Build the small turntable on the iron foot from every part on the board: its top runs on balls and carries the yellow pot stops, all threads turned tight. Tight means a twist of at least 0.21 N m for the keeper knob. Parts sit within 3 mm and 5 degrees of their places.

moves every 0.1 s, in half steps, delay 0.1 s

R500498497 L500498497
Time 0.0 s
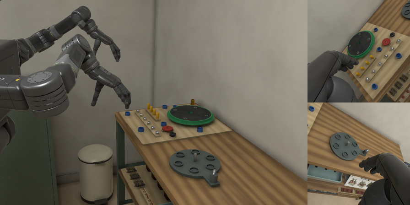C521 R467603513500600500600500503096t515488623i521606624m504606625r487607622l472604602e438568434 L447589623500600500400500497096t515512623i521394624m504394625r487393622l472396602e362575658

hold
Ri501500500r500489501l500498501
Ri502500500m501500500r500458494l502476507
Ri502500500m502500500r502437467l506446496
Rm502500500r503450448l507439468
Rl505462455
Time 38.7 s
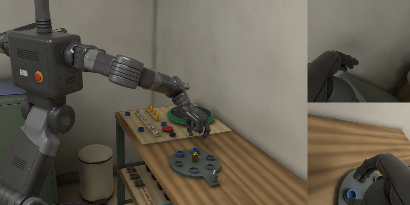C521 R551647550503600501590498457036t515522624i523572626m507572625r490540565l478540558e482570500 L355614739500600500497500400096t515512623i521394624m504394625r487393622l472396602e284586684

R526500607499478502500e561516548
R527508608500478500500l501499501
R524512609499478502500
R524512606499478502500
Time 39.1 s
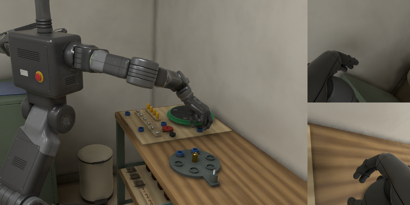C521 R556648571501600501596499471036t515521624i523573626m507572625r490540566l479539560e495573510 L355614739500600500497500400096t515512623i521394624m504394625r487393622l472396602e284586684

R522510602500478500500
R520510589500478500500
R516508578500478500500
R513506560500478500500
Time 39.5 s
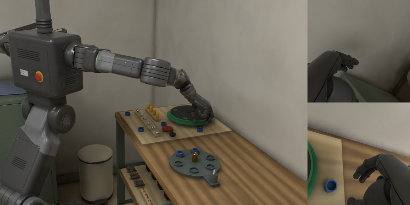C521 R560650591500600500599500486036t515521624i523573626m507572625r490540566l479539560e505576523 L355614739500600500497500400096t515512623i521394624m504394625r487393622l472396602e283586684

R510504542500480500500
R505502522
R502500507500496500500
hold
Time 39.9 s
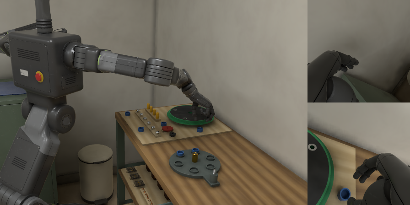C521 R562651598500600500600500497036t515521624i523573626m507572625r490540566l479539560e509577529 L355614739500600500497500400096t515512623i521394624m504394625r487393622l472396602e283586684

hold
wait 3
R498498499
hold
hold
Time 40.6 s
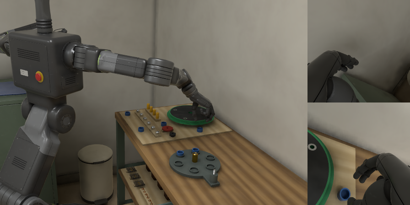C521 R562651598500600500600500497036t515521624i523573626m507572625r490540566l479539560e509577528 L355614739500600500497500400096t515512623i521394624m504394625r487393622l472396602e283586684

hold
R498514499
R497530500
R496544499
R497546500t500503500i500495499m500497500
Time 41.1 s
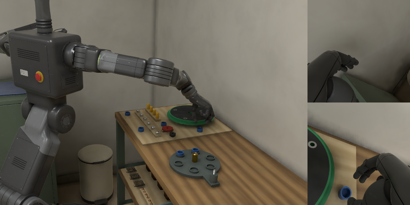C521 R562654597500600500600500497036t515521624i523573626m507572625r490540566l479539560e509578529 L355614739500600500497500400096t515512623i521394624m504394625r487393622l472396602e283586684

R497540500t500505500i500493499m500495500
R499528502t500505500i500494500m500495500
R499514502t500505500i500496500m500495500
Rt500504500i500496500m500495500
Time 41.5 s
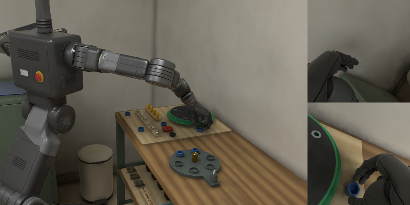C521 R561662597500600500600500497027t515525624i523567625m507568625r490540566l479539560e510579531 L355614739500600500497500400096t515512623i521394624m504394625r487393622l472396602e283586684

Rt501500500i500499500m500499500
R500498500t501504499i500497499m499499499r500500499l500500499
Rt501510497i499495498m499497498r500500497l500500498
Rt501513496i499494498m500495498l501500497
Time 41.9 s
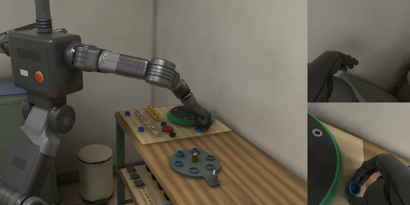C521 R561663597500600500600500497024t515526625i524565625m507565625r490540566l479539560e510579532 L355614739500600500497500400096t515512623i521394624m504394625r487393622l472396602e283586684

Rt501512497r500500497
R500490500i499492498r500500497l501501497
R499474502r500500497
R497454503r500500497l500500498
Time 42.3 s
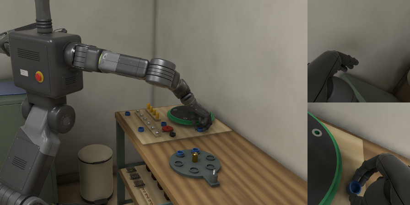C521 R561662597500600500600500497021t515529624i524565625m507564624r490540562l479539556e510579531 L355614739500600500497500400096t515512623i521394624m504394625r487393622l472396602e283586684

R495436503r500500497l500500498
R484426507
R465422518r500501497l500501498
R443432528
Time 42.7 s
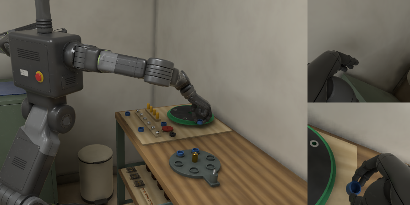C521 R560651598500600500600500497021t515529624i524565625m507564624r490540559l479539553e508577528 L355614739500600500497500400096t515512623i521394624m504394625r487393622l472396602e283586684

R424454538
R412480544500502500500r499501499l500501499
R409496547
R415504544
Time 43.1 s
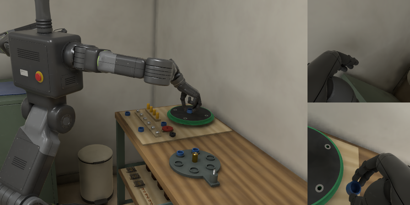C521 R546641605501600500600499497021t515529624i524565625m507564624r490541557l479541552e509577528 L355614739500600500497500400096t515512623i521394624m504394625r487393622l472396602e283586684

R427510538r500502499l500501499
R442512530499502502500
R457512521
R471508513e511498522
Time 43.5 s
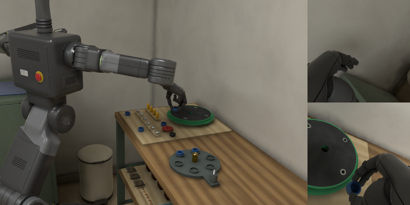C521 R531643612501600500600499496021t515529624i524565625m507564624r490543556l478542551e512579536 L355614739500600500497500400096t515512623i521394624m504394625r487393622l472396602e283586684

R486504507
hold
hold
hold
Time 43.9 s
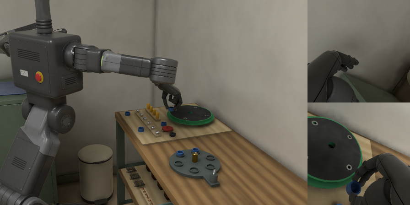C521 R527644614500600500600500495021t515529624i524565625m507564624r490543556l478542551e513579539 L355614739500600500497500400096t515512623i521394624m504394625r487393622l472396602e284586685

B500500499
B499497492
B496491479
B493484463
B490479449
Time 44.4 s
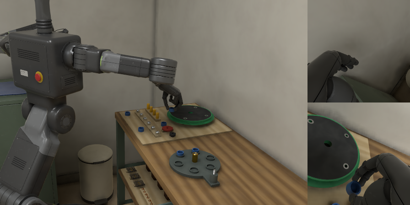C521 R528644610500600500600500493021t515529624i524565625m507564624r490543556l478542551e513579534 L359614739500600500495500400096t515512623i521394624m504394625r487393622l472396602e287586686

L506494492502500501500 B488475439
B486471431
B485470427
B485471427
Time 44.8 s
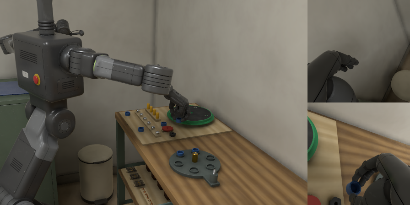C521 R534644575500600500597500476021t515529624i524565625m507564624r490543556l478542551e506579504 L390614732500600500478500403096t515512623i521394624m504394625r487393622l472396602e309587692

B486472430
B488474437
B490479448
B492484460
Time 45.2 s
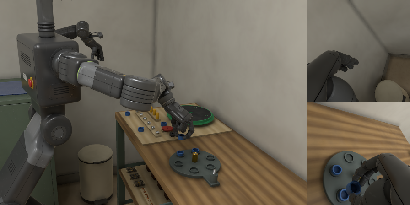C521 R533644534500600500590500457021t515529624i524565625m507564624r490543556l478542551e491579470 L424614717500600500458500409096t515512623i521394624m504394625r487393622l472396602e337587695

B496490475
hold
hold
hold
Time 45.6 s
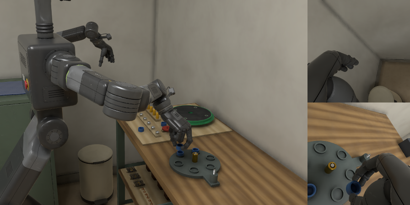C521 R530644518500600500586500449021t515529624i524565625m507564624r490543556l478542551e483579458 L436613708500600501451500413096t515512623i521394624m504394625r487393622l472396602e348586694

hold
R500500497
Rt503511497m499496498 L501496496
hold
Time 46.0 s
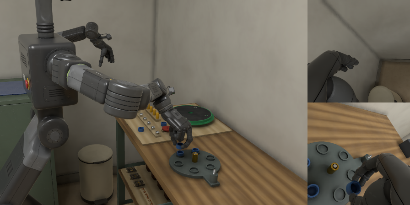C521 R530644519500600500586500450021t515529624i524565625m507564624r490543556l478542551e483579458 L436614710500600500451500413096t515512623i521394624m504394625r487393622l472396602e348587694

hold
hold
R500514500501500498500
R498530499
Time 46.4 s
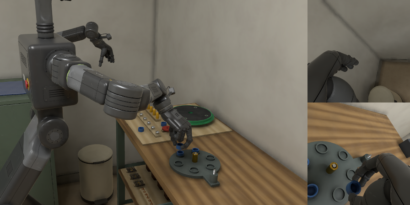C521 R530644519500600500586500450020t516529624i524565625m506563624r490543556l478542551e483579458 L436614709500600500451500413096t515512623i521394624m504394625r487393622l472396602e348587694

R500546497503500497500t500511497m500497499
R498552499
R498552499504500498500
R498546499
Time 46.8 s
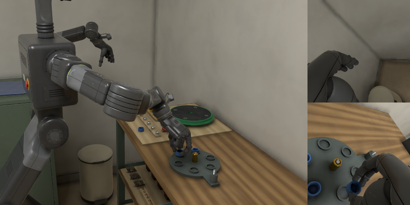C521 R530652519502600501586499450020t515529624i524565625m506563624r490543556l478542551e483581459 L436614709500600500451500413096t515512623i521394624m504394625r487393622l472396602e348587694

R501536498
R500526500t501508499i499494499m500498500
R502514501t500503500i500498500m500499500
R500506500t500499500i500501500m500501500
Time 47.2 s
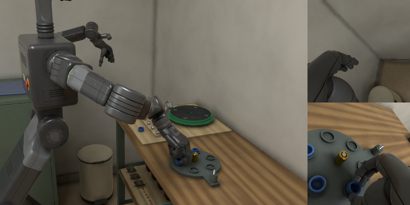C521 R530660518502600503586499450021t515529624i524565625m506563624r490543556l478542551e484583460 L436614709500600500451500413096t515512623i521394624m504394625r487393622l472396602e348587694

Ri500501500
Rt500498499i500502499m500502499
Rt500498500i500502500m500503500
Rt500497500i500503500m500503500
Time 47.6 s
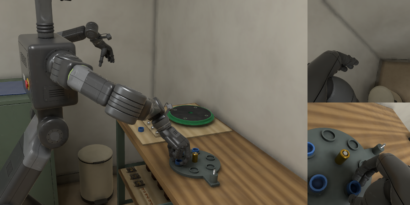C521 R530661518502600503586499450024t515527624i524567625m506565624r490543556l478542551e485583460 L436614709500600500451500413096t515512623i521394624m504394625r487393622l472396602e348587694

Rm500503501r500498502l500499502
R500490500i500502500m500503501r500499504l500499503
R500472500t500499500r500498507l501498506
R501452508m501502501l501499504
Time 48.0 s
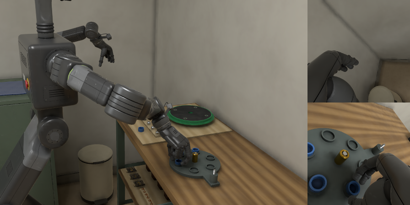C521 R530660518502600503586499450030t515524624i524570625m506569625r490542559l478541553e485583460 L436614709500600500451500413096t515512623i521394624m504394625r487393622l472396602e348587694

R502436523r500500504
R502440548500492500500t501497500i500502500m500503500r500500502l500500502
R502454579498480499500m500502500r500500502
R501474602497470500500l500500502e554502557
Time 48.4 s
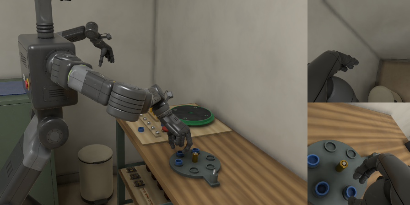C521 R530648525502600503588499453034t515522624i524571625m506571625r490541564l478540557e485581461 L436614709500600500451500413096t515512623i521394624m504394625r487393622l472396602e348587694

R499490611499468502500r500500502e558504568
R495498613499466502500r500499501e555504574
R489504610500466500500l501499501
R486502611500466500500
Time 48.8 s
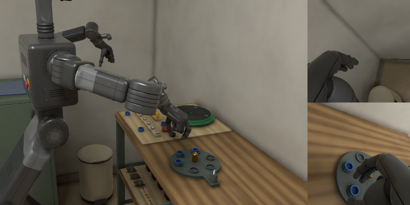C521 R529647547501600502596499474036t515521624i524572625m506572625r490540566l478540559e496582473 L436614709500600500451500413096t515512623i521394624m504394625r487393622l472396602e348587694

R483506611500466500500
R483506611500466500500
R482506610500466500500
R482506610500466500500
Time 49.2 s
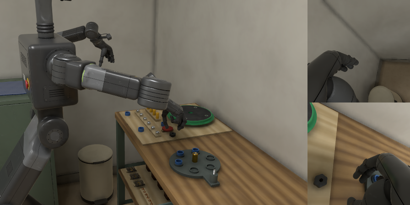C521 R526648569501600501600499497036t515521624i524572625m506572625r490540566l479539559e505584490 L436614710500600500451500413096t515512623i521394624m504394625r487393622l472396602e348587694

R480506608500466500500
R480508608500466500500
R480508606500466500500
R481508598500466500500
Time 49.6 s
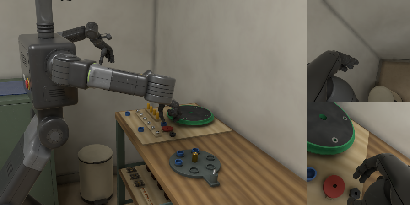C521 R523650592500600501598500521036t515521624i524572625m506572625r490540566l479539559e509586507 L436614710500600500451500413096t515512623i521394624m504394625r487393622l472396602e348587694

R483506587500466500500
R485504571500468500500
R489502554500468500500
R493500533502474501500
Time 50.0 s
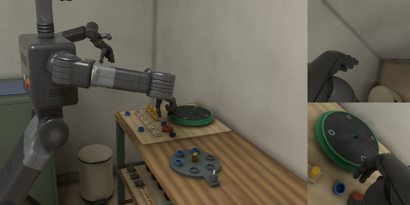C521 R519651609500600499590500543036t515521624i524572625m506572625r490540566l479539559e510587520 L436614710500600500451500413096t515512623i521394624m504394625r487393622l472396602e348587694

R497498513503486500500
hold
hold
R500498497500500500500
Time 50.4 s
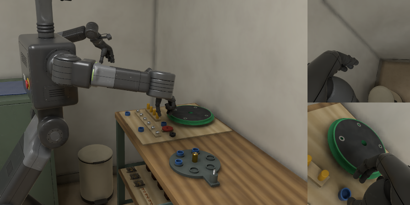C521 R519651612500600500586500551036t515521624i524572625m506572625r490540566l479539559e510587522 L436614710500600500451500413096t515512623i521394624m504394625r487393622l472396602e348587694

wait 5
R499498494
hold
hold
hold
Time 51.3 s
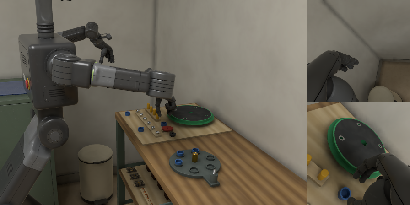C521 R519651612500600500586500551036t515521624i524572625m506572625r490540566l479539559e510587522 L436614710500600500451500413096t515512623i521394624m504394625r487393622l472396602e348587694

R498514496
R498530496
R498542493
R499544494t500502501i500497500m500497500
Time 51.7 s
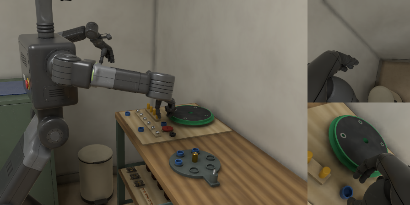C521 R519655612500600500586500551036t515521624i524572625m506572625r490540566l479539559e510589522 L436614710500600500451500413096t515512623i521394624m504394625r487393622l472396602e348587694

R498536496t500507501i500495500m500495500
R498528499t500510500i500495500m500495500
R500514497t500506500i500495500m500495500
Rt500502500m500498500
